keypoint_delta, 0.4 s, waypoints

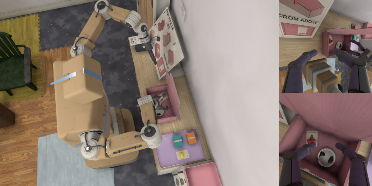R 87 1391 496, 44 83 33, 56 3 -83, 49, tips 0 -33 146, 0 33 146. L 31 1278 746, 33 83 -46, 24 -54 -81, 39, tips 0 28 146, 0 -28 147. Base. Camera 1506, -4 92 38, 100 5 0

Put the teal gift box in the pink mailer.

R527514344541484499518489477t500500500i500500500 L499500500500503503502498496i500500499
